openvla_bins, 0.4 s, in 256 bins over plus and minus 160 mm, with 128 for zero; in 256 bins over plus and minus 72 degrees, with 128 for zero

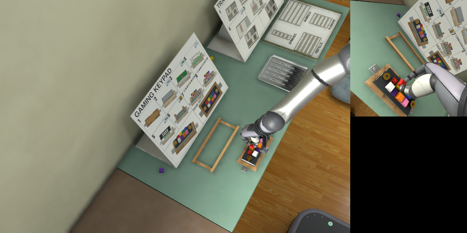R 280 101 1372, 29 59 75, -80 -27 53, 3, tips 13 29 104, 13 51 105, 6 38 52, -8 35 47. Base. Camera 1312, -10 -52 -85

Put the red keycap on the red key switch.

127 133 133 128 128 128 0 128 128 128 128 128 128 128 128 128 128 128 128 128 128 128
